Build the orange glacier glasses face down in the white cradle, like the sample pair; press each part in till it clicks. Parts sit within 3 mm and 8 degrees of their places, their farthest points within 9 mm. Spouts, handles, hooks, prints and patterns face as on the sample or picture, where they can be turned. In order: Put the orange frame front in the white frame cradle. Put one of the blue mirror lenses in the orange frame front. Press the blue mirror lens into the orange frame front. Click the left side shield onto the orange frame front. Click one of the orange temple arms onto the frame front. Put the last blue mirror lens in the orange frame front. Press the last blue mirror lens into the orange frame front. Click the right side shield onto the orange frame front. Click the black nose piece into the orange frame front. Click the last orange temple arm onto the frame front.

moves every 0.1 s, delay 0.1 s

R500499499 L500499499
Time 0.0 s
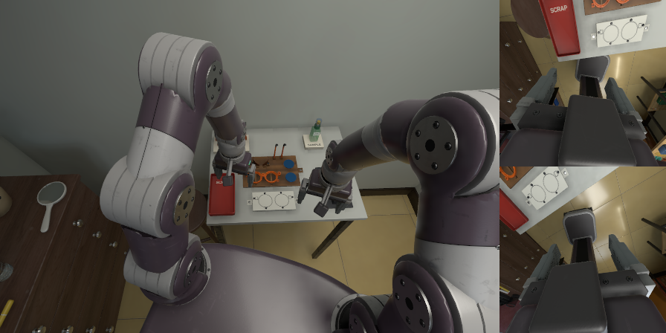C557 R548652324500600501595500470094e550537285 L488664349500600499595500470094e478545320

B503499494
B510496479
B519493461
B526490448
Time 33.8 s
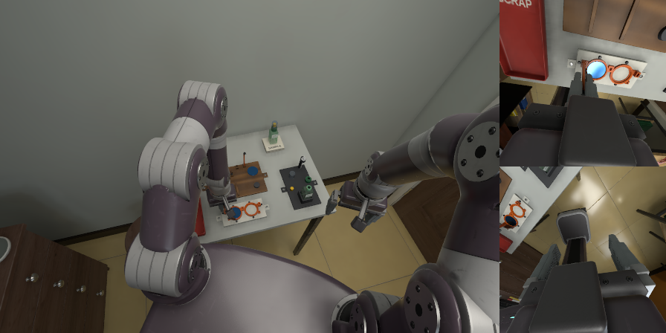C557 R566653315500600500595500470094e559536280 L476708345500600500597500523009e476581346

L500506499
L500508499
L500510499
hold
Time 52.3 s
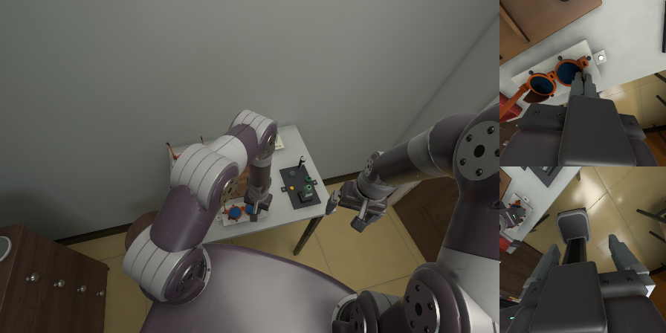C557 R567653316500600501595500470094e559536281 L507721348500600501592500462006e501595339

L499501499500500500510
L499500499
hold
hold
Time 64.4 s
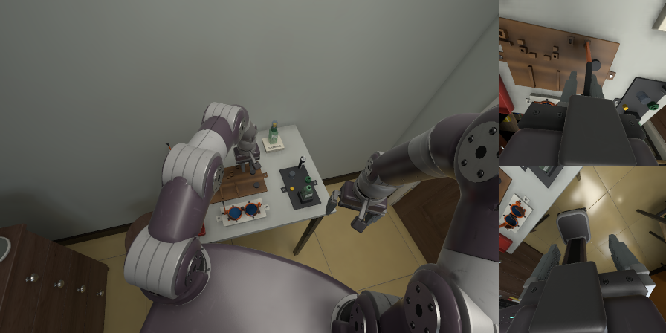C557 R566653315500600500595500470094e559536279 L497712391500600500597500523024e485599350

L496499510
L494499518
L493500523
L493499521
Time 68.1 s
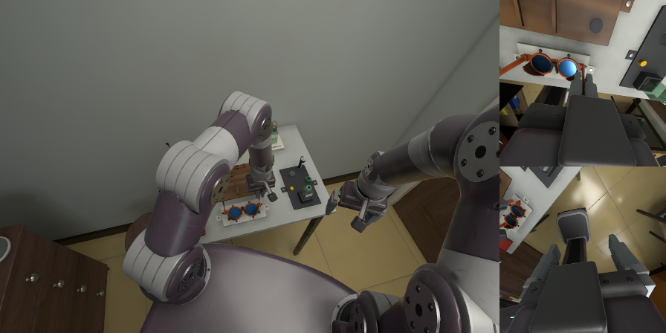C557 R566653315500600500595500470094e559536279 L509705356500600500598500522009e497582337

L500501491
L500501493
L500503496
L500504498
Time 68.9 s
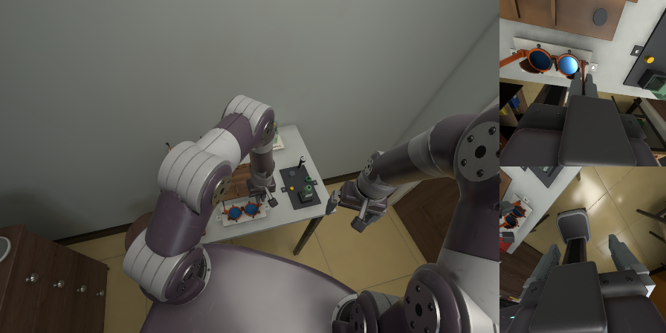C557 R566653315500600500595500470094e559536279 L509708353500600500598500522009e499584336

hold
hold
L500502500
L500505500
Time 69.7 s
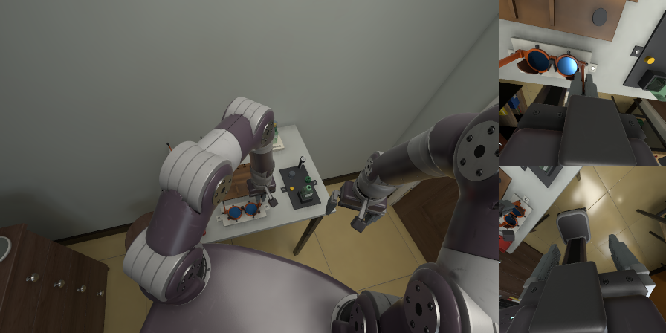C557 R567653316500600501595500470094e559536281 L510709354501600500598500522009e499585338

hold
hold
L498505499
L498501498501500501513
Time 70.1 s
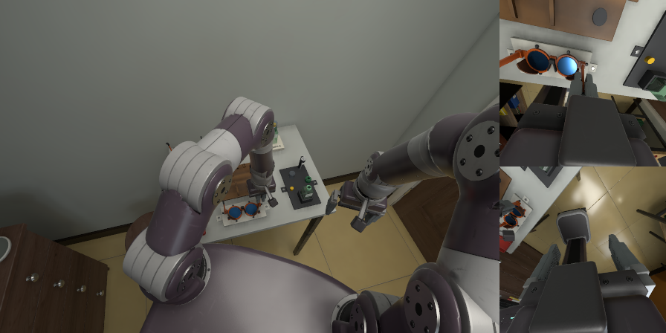C557 R566653316500600501595500470094e559536280 L510709354501600500598500522009e499585337

L498500499
hold
hold
hold
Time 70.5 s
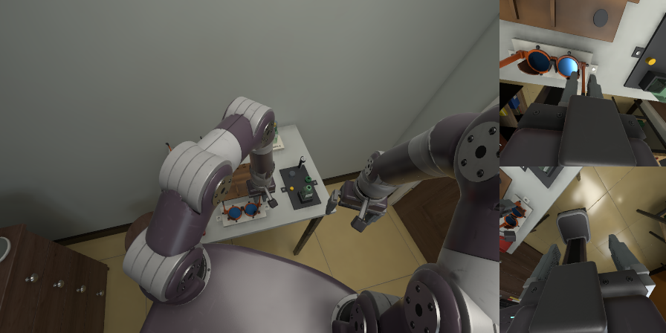C557 R566653315500600500595500470094e559536279 L509709353500600500598500522022e499585336

hold
L500499499
hold
hold
L499493499
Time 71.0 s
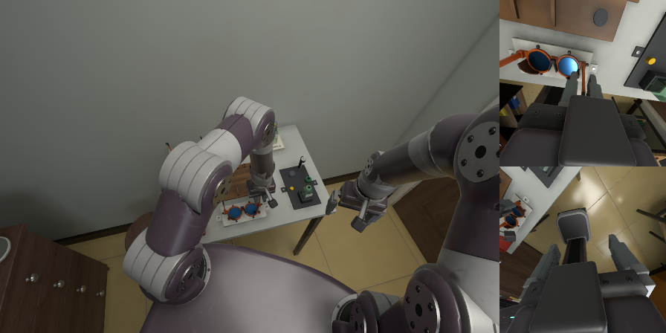C557 R566653315500600500595500470094e559536279 L509709353500600501598500522022e499585336

L499484500
L499470503
L498460507500500500540
L497454509499500500540
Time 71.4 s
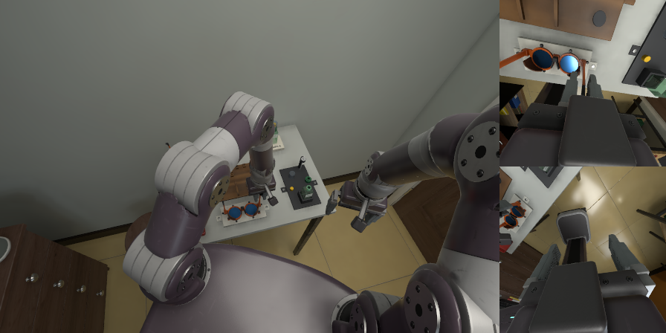C557 R566653315500600500595500470094e559536279 L509700354500600501598500522022e497575334

L497455509499500500540
L498465506500500500540
L499477504
L499489502
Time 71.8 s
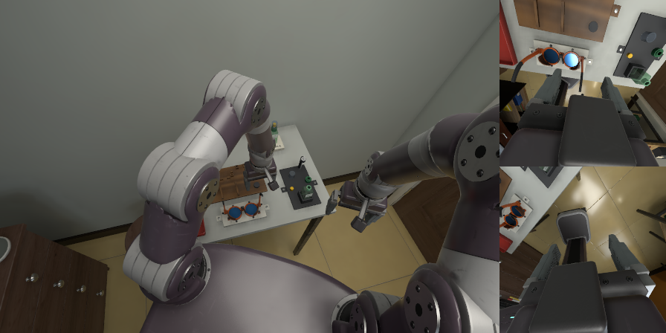C557 R566653315500600500595500470094e559536280 L508685357500600501598500522094e493564331

hold
hold
L499499499
hold
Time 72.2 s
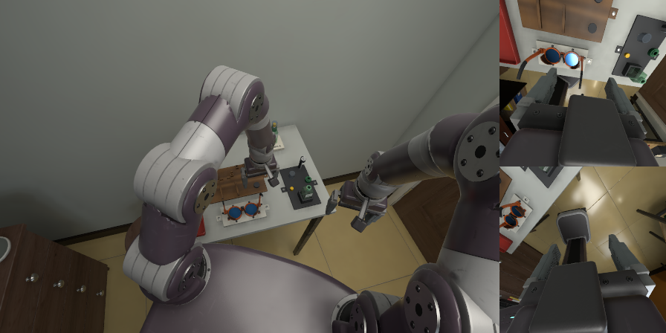C557 R566653315500600500595500470094e559536280 L508683358500600500598500522094e492564330

hold
hold
hold
hold
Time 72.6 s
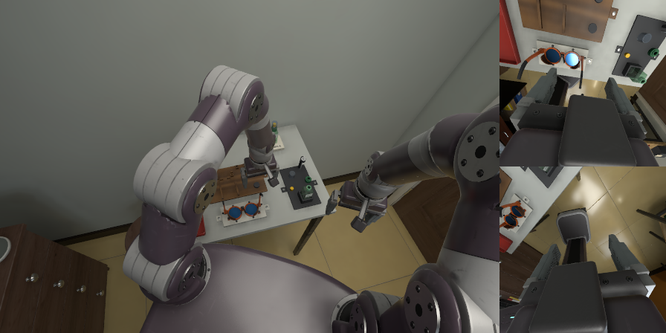C557 R566653315500600500595500470094e559536280 L508683358500600500598500522094e492563330

hold
hold
hold
hold
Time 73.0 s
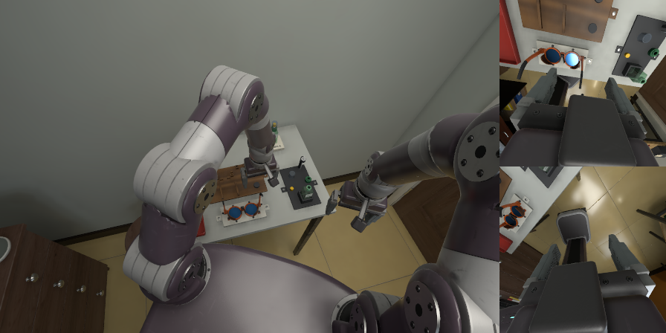C557 R566653315500600500595500470094e559536279 L508683358500600500598500522094e492563330

done
